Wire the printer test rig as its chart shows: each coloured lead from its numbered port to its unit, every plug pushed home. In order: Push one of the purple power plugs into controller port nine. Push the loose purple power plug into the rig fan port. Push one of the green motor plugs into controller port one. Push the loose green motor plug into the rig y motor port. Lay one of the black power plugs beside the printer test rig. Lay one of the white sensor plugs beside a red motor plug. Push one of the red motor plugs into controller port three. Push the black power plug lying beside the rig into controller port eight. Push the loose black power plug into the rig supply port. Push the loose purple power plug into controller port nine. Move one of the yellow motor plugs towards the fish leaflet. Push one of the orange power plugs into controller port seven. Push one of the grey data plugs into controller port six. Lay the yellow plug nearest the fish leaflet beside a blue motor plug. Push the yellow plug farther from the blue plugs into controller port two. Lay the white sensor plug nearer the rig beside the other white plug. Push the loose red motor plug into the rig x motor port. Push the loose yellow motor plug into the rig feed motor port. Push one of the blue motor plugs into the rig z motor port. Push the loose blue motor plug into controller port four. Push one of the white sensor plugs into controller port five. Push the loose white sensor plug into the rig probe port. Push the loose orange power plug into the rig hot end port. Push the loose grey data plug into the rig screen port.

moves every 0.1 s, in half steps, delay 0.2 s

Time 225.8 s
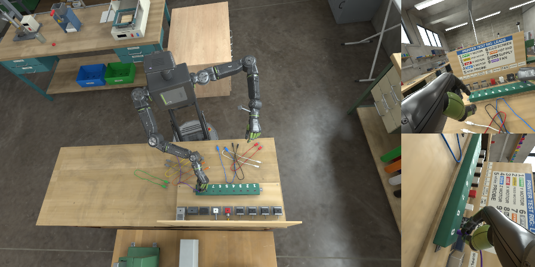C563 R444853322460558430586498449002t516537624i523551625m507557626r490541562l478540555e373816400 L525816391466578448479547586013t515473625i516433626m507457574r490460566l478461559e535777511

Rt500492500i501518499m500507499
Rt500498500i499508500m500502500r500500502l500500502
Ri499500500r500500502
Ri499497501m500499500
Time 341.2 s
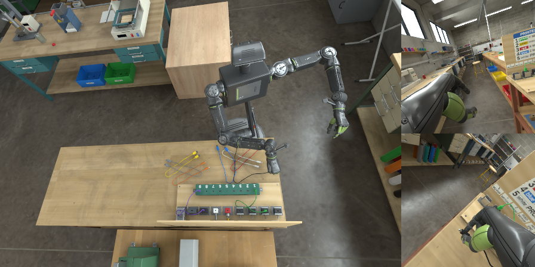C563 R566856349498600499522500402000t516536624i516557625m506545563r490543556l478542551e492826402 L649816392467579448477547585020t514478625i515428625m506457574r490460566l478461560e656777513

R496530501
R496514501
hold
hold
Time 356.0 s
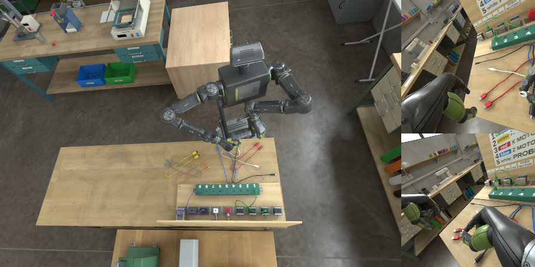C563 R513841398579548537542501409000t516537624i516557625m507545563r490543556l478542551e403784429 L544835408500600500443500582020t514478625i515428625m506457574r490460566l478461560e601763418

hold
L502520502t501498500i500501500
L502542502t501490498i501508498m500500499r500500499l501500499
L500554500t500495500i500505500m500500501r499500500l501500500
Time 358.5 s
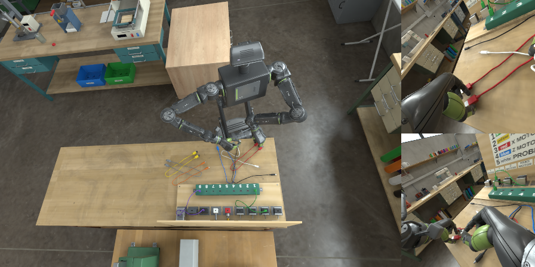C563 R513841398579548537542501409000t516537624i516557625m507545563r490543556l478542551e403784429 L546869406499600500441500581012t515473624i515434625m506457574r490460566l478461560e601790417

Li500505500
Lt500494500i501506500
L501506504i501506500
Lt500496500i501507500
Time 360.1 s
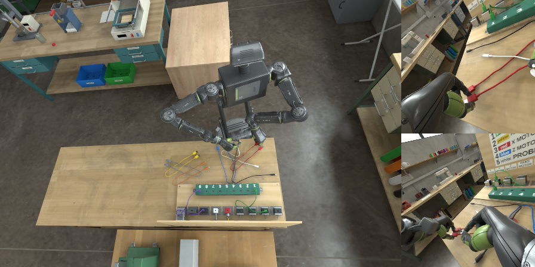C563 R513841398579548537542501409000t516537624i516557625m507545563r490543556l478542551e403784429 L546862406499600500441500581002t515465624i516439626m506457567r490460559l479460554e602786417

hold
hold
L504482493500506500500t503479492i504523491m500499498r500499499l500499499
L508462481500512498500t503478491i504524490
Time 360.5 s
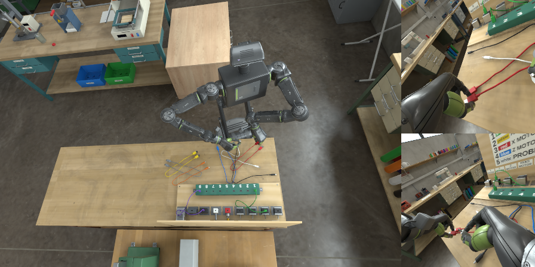C563 R512841398579548537542501409000t516537624i516557625m507545563r490543556l478542551e403784429 L546861406499600500441499581002t515465624i516439626m507456564r490459557l478459552e602785416

L511444466500520498500m500499499r499499499l500499499
L514434454500524500500t505478491r499499499
L517436440500526500500e539440518
L515446430500528498500e533450517
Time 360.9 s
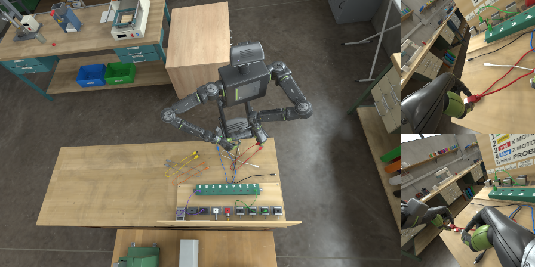C563 R512841398579548537542501409000t516537624i516557625m507545563r490543556l478542551e403784429 L548853400500600501450500587002t513465624i516440626m507455563r490458556l478458551e605779417

L514458421500528498500e527466516
L513468417500526500500e521474515
L510474414498526500500
L503476415498528500500
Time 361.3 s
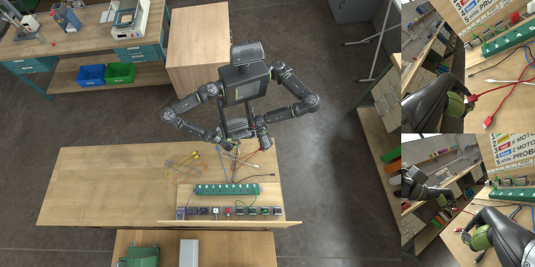C563 R513841398579548537542501409000t516537624i516557625m507545563r490543556l478542551e403784429 L551843384502600501469499595002t515465624i516440626m507455563r490458556l478458551e613768421

L496480413498528500500
L491488416498526500500
L490492430498520500500t505477491i504522491r500499500e474504486
L492494451498516500500
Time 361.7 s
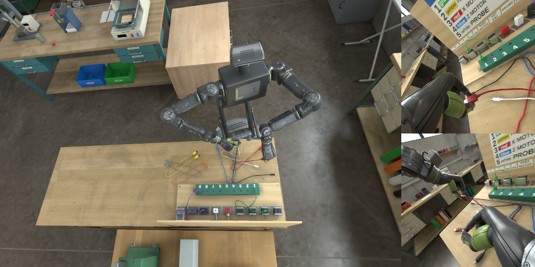C563 R513841398579548537542501409000t516537624i516557625m507545563r490543556l478542551e403784429 L550838362503600501491500600002t515465624i516440626m507455563r490458556l478458551e613767421

L495496476
Lt506478491i496524489
L499498504500500500500
Lt510479491i496525488
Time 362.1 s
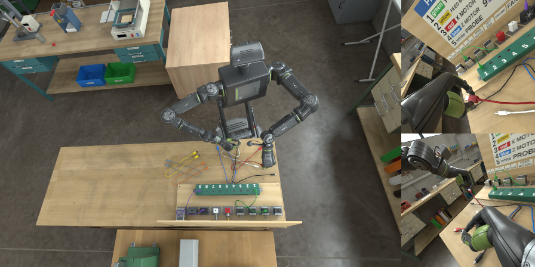C563 R512842398579548537542501409000t516537624i516557625m507545563r490543556l478542551e403784429 L549838355503600500498500600000t513463623i526441626m507455563r490457556l478458551e610767420

Li500524489
Li501523490
hold
Lt503477491i497525488
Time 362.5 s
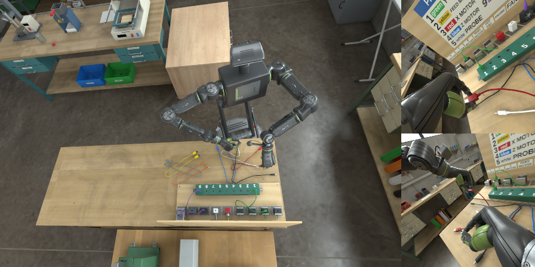C563 R512841398579548537542501409000t516537624i516557625m507545563r490543556l478542551e403784429 L549838355503600500498500600002t519465624i523440626m507455563r490457556l478458551e610767420

Lt507478491i490525487
hold
Lt511478491i499524489
Li502522491
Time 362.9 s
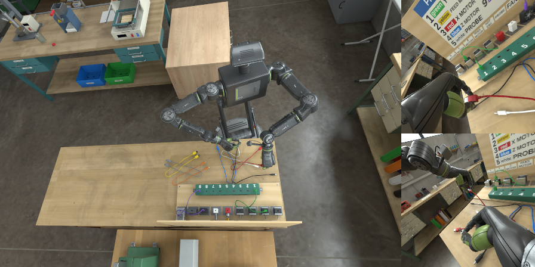C563 R512841398579548537542501409000t516537624i516557625m507545563r490543556l478542551e403784429 L549838355503600500498500600002t518465624i518441626m507455563r490457556l478458551e610767420

Lt502476491i502521491
Lt499477491i498524489
Lt503477491i493526487
Lt504477491i498525489
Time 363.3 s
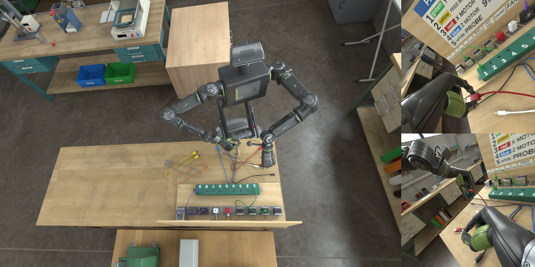C563 R512841398579548537542501409000t516537624i516557625m507545563r490543556l478542551e403784429 L549838355503600500498500600002t520465624i522440626m507455563r490457556l478458551e610767420

Li503521491
Lt498476491i503519492
Lt497477491i501521491
hold
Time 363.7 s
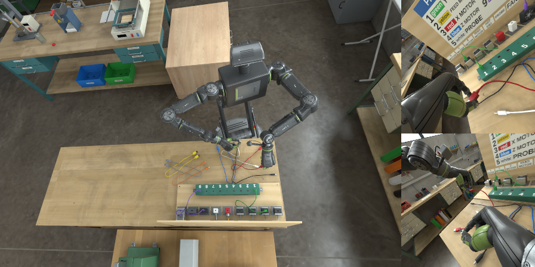C563 R512841398579548537542501409000t516537624i516557625m507545563r490543556l478542551e403784429 L549838355503600500498500600002t525465624i519441626m507455563r490457556l478458551e610767420

hold
Lt496479491
hold
hold
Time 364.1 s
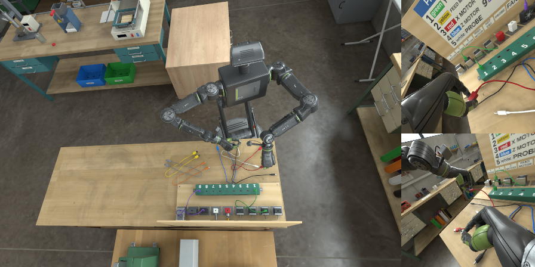C563 R512841398579548537542501409000t516537624i516557625m507545563r490543556l478542551e403784429 L549838355503600500498500600001t524464624i516441626m507455563r490457556l478458551e610767420

Lt496478492
hold
hold
hold
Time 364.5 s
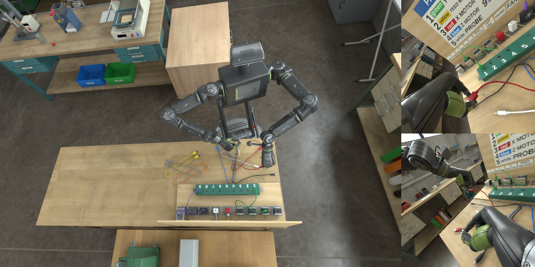C563 R512841398579548537542501409000t516537624i516557625m507545563r490543556l478542551e403784429 L549838355503600500498500600002t521465624i516440626m507455563r490457556l478458551e610767420

Lt497478491i504522491
hold
hold
hold
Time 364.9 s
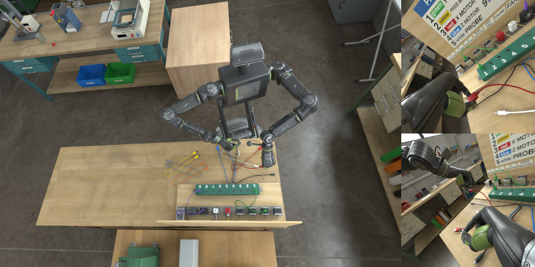C563 R512841398579548537542501409000t516537624i516557625m507545563r490543556l478542551e403784429 L549838355503600500498500600002t518465625i516440626m507455563r490457556l478458551e610767420

hold
hold
hold
hold
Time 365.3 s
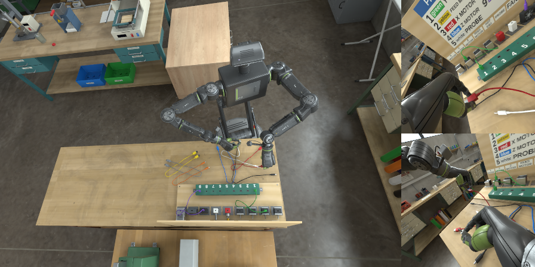C563 R512841398579548537542501409000t516537624i516557625m507545563r490543556l478542551e403784429 L549838355503600500498500600002t517465624i516440626m507455563r490457556l478458551e610767420

hold
hold
R504500503
R512504500497502504500
R525508499494502509500
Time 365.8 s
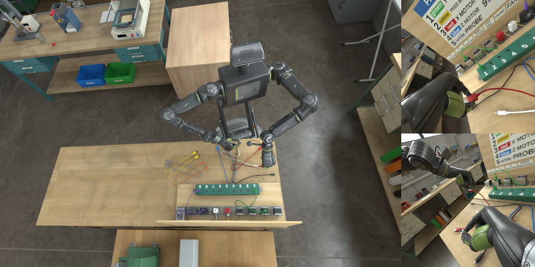C563 R513841398579548537542501409000t516537624i516557625m507545563r490543556l478542551e403784429 L549838355503600500498500600002t516465624i516440626m507455563r490457556l478458551e610767420

R533512501493502515500
R537512499491504523500
R537512498488506528500
R539512498485508532500e531552470
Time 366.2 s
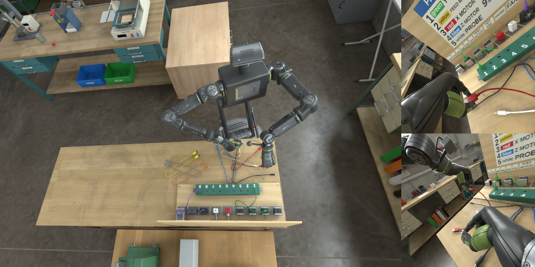C563 R517844398577554535541501409000t516537624i516557625m507545563r490543556l478542551e404790427 L549838355503600500498500600002t516465624i516440626m507455563r490457556l478458551e610767420

R541514498485508532500e543554460
R541514498487508532500
R541512498487508532500
R543514501489508532500
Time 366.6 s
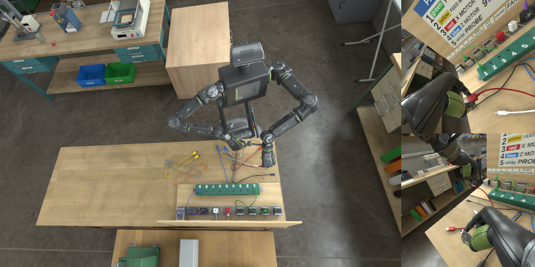C563 R524848397564572525536501407000t516537624i516557625m507545563r490543556l478542551e410800421 L549838355503600500498500600002t516465624i516440626m507455563r490457556l478458551e610767420

R543516501489508534500
R543518501489508534500
R540518502489508534500
R540520502489508532500
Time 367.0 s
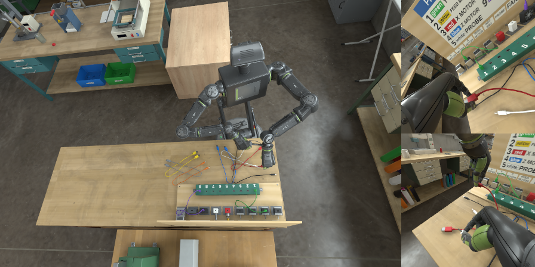C563 R534852396544589514529501404000t516537624i516557625m507545563r490543556l478542551e431813406 L549838355503600500498500600002t516465624i516440626m507455563r490457556l478458551e610767420

R538524504491506533500e604520460
R534526503491506535500e601514468
R526530501491508535500e595512477
R518536502491508533500
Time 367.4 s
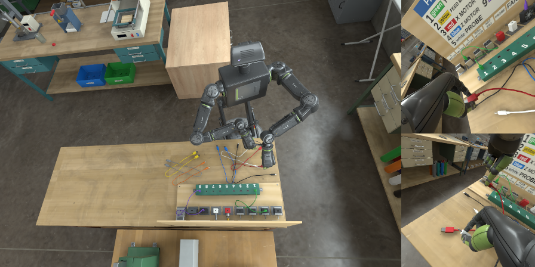C563 R540857395525597507525500403000t516537624i516557625m507545563r490543556l478542551e447817399 L549838355503600500498500600002t516465624i516440626m507455563r490457556l478458551e610767420

R511536504492506529500
R505530505496504518500
R501522504499502506500
R498510502 Lt500478491i504523490
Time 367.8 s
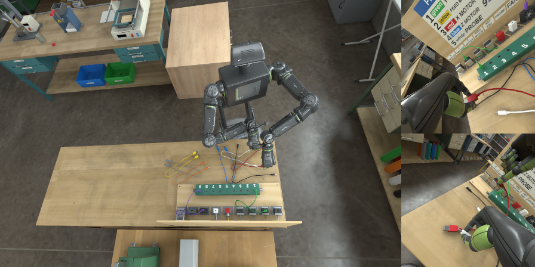C563 R544865395499600499519500402000t516537624i516557625m507545563r490543556l478542551e467821396 L549838355503600500498500600002t516465624i516440626m507455563r490457556l478458551e610767420

L500498502
hold
hold
Lt506478491
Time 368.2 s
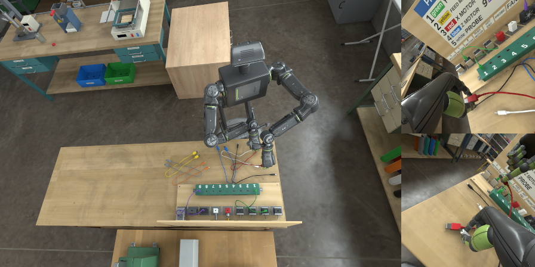C563 R544867395498600499519499402000t516536624i516557625m507545563r490543556l478542551e467821397 L549838355503600500498500600002t514465624i518440626m507455563r490457556l478458551e610767420

hold
Lt509478491
hold
hold
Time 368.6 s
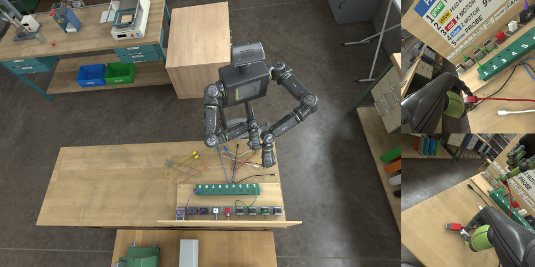C563 R544867395498600499519500402000t516536624i516557625m507545563r490543556l478542551e467821397 L549838355503600500498500600001t511464624i519441626m507455563r490457556l478458551e610767420

hold
hold
Lt508477491
Rt501510497i502490497 L500498502500502502500
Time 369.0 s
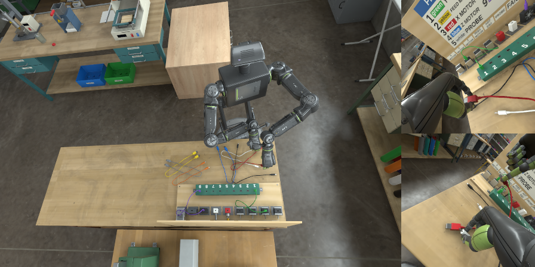C563 R544867395498600499519500402000t516536624i516557625m507545563r490543556l478542551e467821397 L549838355503600500498500600002t513465624i519441626m507455563r490457556l478458551e610767420

R502500502t501504499i501496499 L498498500499506506500
R502498502t500499500i500501500 L498498500500510512500
Rt500497500i499503500 L498498500502516519500
Rt500495500i499505500 L498498498505522524500
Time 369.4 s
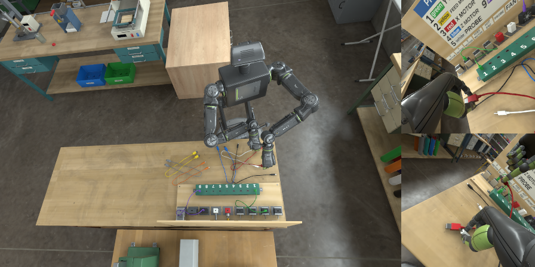C563 R544867395498600499519500402001t516536624i516557626m507545563r490543556l478542551e467821397 L549838355500600500501500600002t516465624i519441626m507455563r490457556l478458551e612768421

R502492502t500492500i499509500m500499504r500499502l500499501 L499498496504524527500
R502482502t500494500r500498506l501498505 L496498497504524527500
R500464502t500497500i500504500m500498505r500498504l500499504 L496498497506524528500
R500448502498498500500m499500506r500499507l500499503e505476485 L497500495507524526500
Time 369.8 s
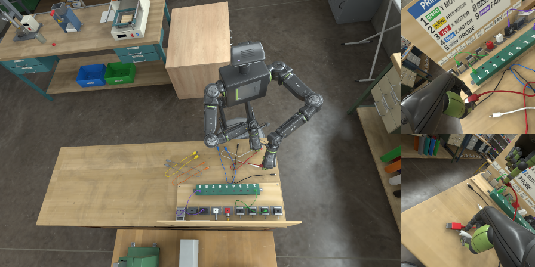C563 R544866395498600499519500402010t515529624i515564626m507544565r490543557l478541551e467821396 L547838354483598505517498599002t517465624i519441626m507455563r490457556l478458551e619774424

R496436497488492498500r500499505l501498503 L497500495509524526500t506477491
R494432491477484493500m500501504r500499505 L497500495509524526500
R487438475471478492500r500500502l501499502 L497500495511524525500
R480446461469478490500m500500502r500500501l500500501 L495500495514524523500
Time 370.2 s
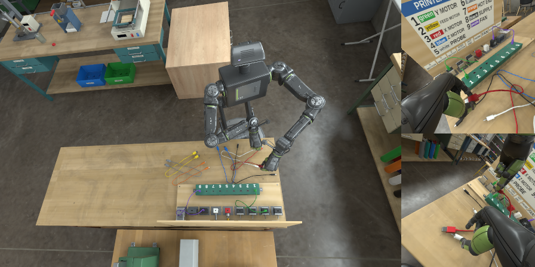C563 R544855394500600493523493403013t515527624i516567626m506543572r490540564l479538557e466815393 L546838353465593516534497594002t519465624i519441626m507455563r490457556l478458551e622783425

R475452452470478488500l500501501 L493500494514524523500t501476491
R474456450470478488500e418456503 L493502494514524523500
R476456450472478486500l500501501 L493500496512520521500
R476456450473478484500 L492500498509516514500
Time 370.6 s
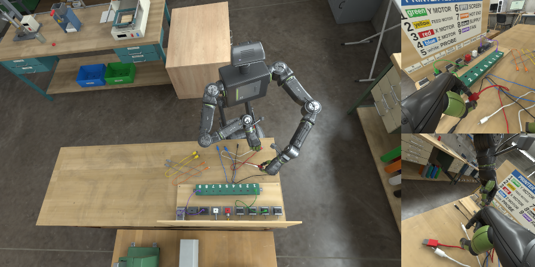C563 R541845386509596475535473410013t515527624i516567626m506543574r490540566l479538558e456809392 L545838352455584529549496587002t521465624i519441626m507455563r490457556l478458551e618791424

R475456452473478482500 L496498501505508507500
R475454452473478482500
R478454450473478480500 L502498502500500500500
R480458449473478480500
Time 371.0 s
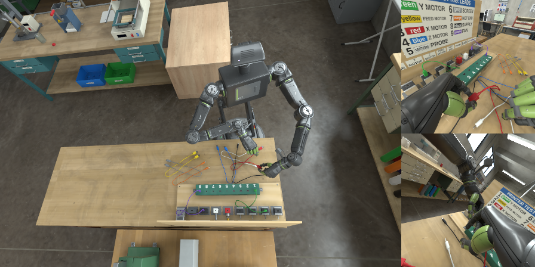C563 R536835374525588459545452425013t515527624i516567626m506543574r490540566l478539559e438801397 L543838351450576541559496581002t520465625i519441626m507455563r490457556l478458551e610796421

R492480449476476479500 L502498502
R508504453478478479500e483520521
R519522465486486487500
R524524481495494495500 Lt500477491
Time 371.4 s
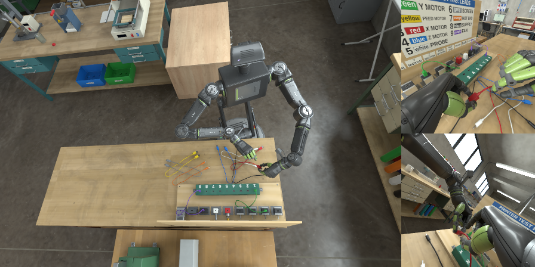C563 R533827361547572448547430446013t515527624i516567626m506543574r490540566l478539559e423799406 L543838351450576541559496581002t520465625i519441626m507455563r490457556l478458551e610796421

R516514493
R506504501
R502498502
hold
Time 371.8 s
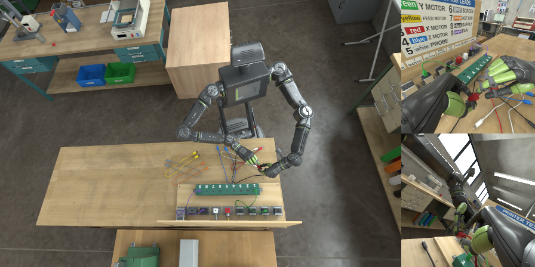C563 R537831357552568448547426451013t515527624i516567626m506543574r490540566l478539559e425803405 L543838351450576541559496581002t520465625i519441626m507455563r490457556l478458551e610796421

hold
hold
R504498503
R505496503
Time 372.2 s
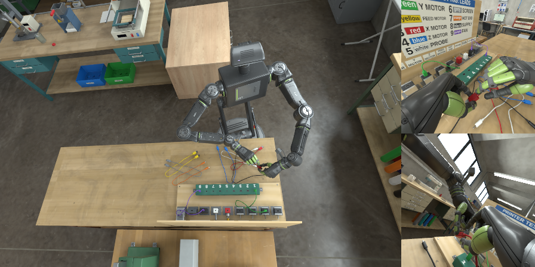C563 R537831357552567447547426451013t515527624i516567626m506543574r490540566l478539559e426803405 L543838351450576541559496581002t520465625i519441626m507455563r490457556l478458551e610796421

hold
hold
hold
R503502496496490497500
R504506491493480492500
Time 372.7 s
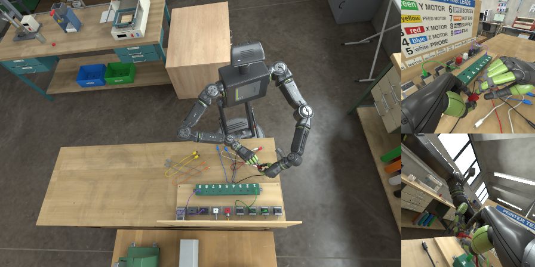C563 R537831357552567447547426451013t515527624i516567626m506543574r490540566l478539559e426803405 L543838351450576541559496581002t520465625i519441626m507455563r490457556l478458551e610796421

R504508489491478492500
R506510493491480494500
R509510496495486497500
R511510496
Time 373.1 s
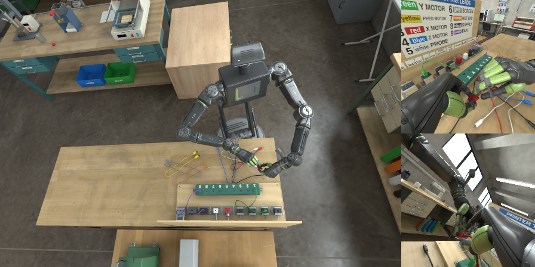C563 R538832355560563451549423460013t515527624i516567626m506543574r490540566l478539559e425806407 L543838351450576541559496581002t520465625i519441626m507455563r490457556l478458551e610796421

hold
hold
hold
R502498502
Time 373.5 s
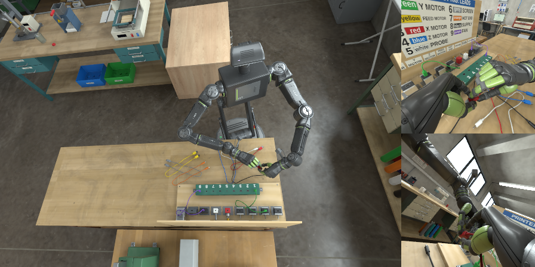C563 R540835353564561453550421465013t515527624i516567626m506543574r490540566l478539559e426810408 L543838351450576541559496581002t520465625i519441626m507455563r490457556l478458551e610796421

Lt500477491
hold
hold
hold
hold
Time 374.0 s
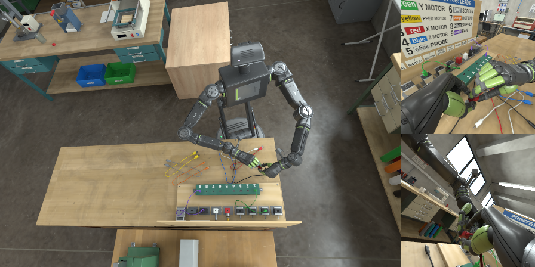C563 R540835353564561453550421465013t515527624i516567626m506543574r490540566l478539559e426810408 L543838351450576541559496581002t518465624i519441626m507455563r490457556l478458551e610796421

hold
hold
hold
R499496504t500504500i500495500
R499496506
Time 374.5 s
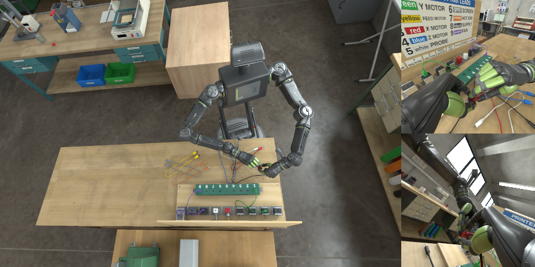C563 R540835353564561453550421465013t515527624i516567626m506543574r490540566l478539559e426810408 L543838351450576541559496581002t518465624i519440626m507455563r490457556l478458551e610796421

R499496506t500504500i500494500
Rt499504500i500494500
Ri500494500
Rt500504500i501494500
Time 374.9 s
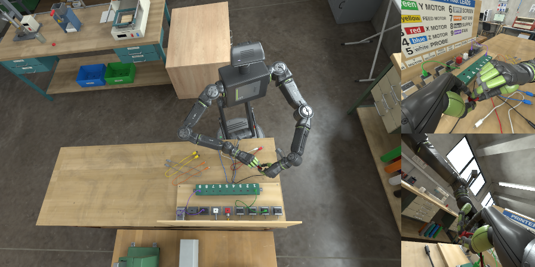C563 R539834354564561453550421465006t516531624i516561626m506543574r490540566l478539559e426810409 L543838351450576541559496581002t518465624i519440626m507455563r490457556l478458551e610796421

Rt500499500i501493500
Rt500506498i501492497
Rt501514496i502485494m500500497r500500497l500500498
Rt502521494i504481492l501500497
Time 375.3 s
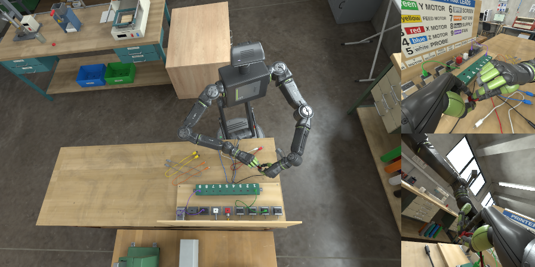C563 R539834354564561453550421465002t515532625i516556626m506543574r490540566l478539559e426810409 L543838351450576541559496581002t518465624i519440626m507455563r490457556l478458551e610796421

Rm500500497r500500497
Rm500500497r500500497l501501497
Rt501517494i492487494m500500497r500500497 Lt504475490i501521491
Rm500500497r500500497l500501498
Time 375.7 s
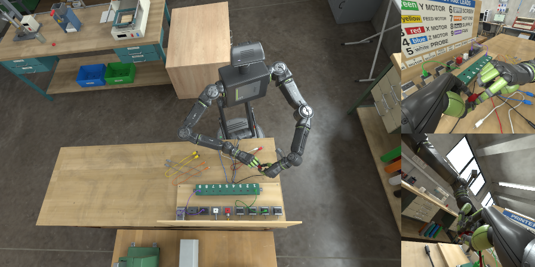C563 R539835354564562454550421464000t515539624i525546623m506544571r490540563l479539556e426810409 L543838351450576540559496581003t517466625i519441625m507455563r490457556l478458551e610796421

Rt504516494i497490495m500500497r500500497l500500498 Lt502481493i499518493
Rt506518493i502486493m500500497l500500498 Lt499496499i495509497
Ri503486493m500500497r500501497l500501498 Lt498505501i497503499
Rt506519492m500500497 Lt499507501i500500499
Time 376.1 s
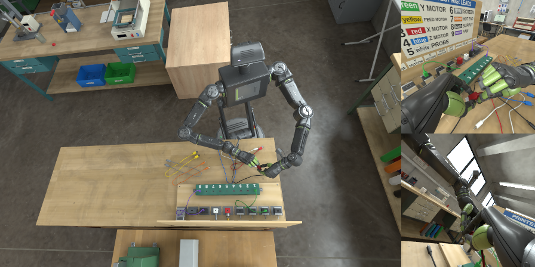C563 R540835355564562454550421464000t511540623i518543622m506544567r490540559l479540553e426810409 L543838351449576540558496581001t518463624i519437627m507455563r490457556l478458551e610796421

Rm500500497l500501499 Lt499508500i500499499
Ri502488494m500500497r500501499l500501499 Lt499508500i499497499m500501505r500502503l501502502
Rt508514495i502491496m500501498 Lt498504500i497497500m500502507r500501503l500501503
R502496502t507507498i500498499m500501498r499501499 Li497498500m500502508r500502506l501502505
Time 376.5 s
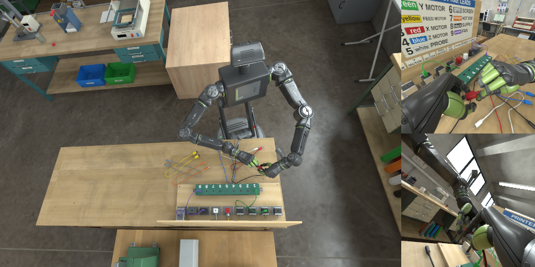C563 R539834354564561453550421465000t508543622i518542622m506545564r490541557l478541551e426810409 L543838351450576541559496581010t517471624i519436626m507456564r490457557l478459551e610796421

Rt507505499i500499500r499501499 Lm500500506r500501504
Ri500499500 Li498500500m500499504l500500502
Rr500501500 L502496502i499500500r500500502l500500502
Rt508508498i501497498 L504492501m500500502r500500502
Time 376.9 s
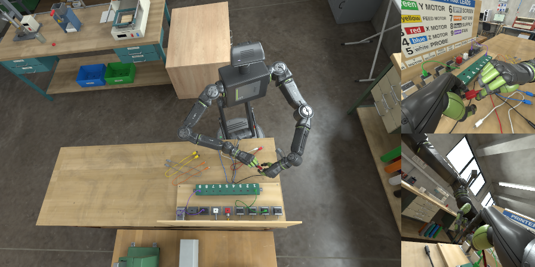C563 R539834354564561453550421465000t508542622i518543623m506546562r490542556l478542551e426810409 L543838351450576541559496581012t516473625i516434626m507457572r490459562l479461556e610796421

Rt508510498i501494498 L511484496r500500502
Rt508511498 L520470490r500500502l501500502
R499496504t508513497i501492497 L533460488r500500502
R485492513504506503500t508515495i502490495 L561456500493490503500e549480518
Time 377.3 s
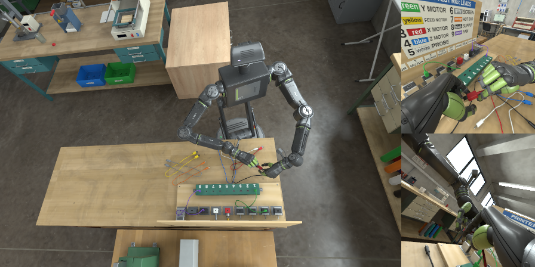C563 R539834354564561453550421465000t508542623i518543623m506546562r490543556l478542551e426810409 L545835350450576541559496581013t516473625i515434626m507457574r490459564l478461558e609794420

R468486524507514508500t508518494i502487493 L588458518485478503500e606484551
R473486523506514509500t509520492i503484491 L576470526487480501500
R489494514503506507500t509521492 L535488519
Rm500499500
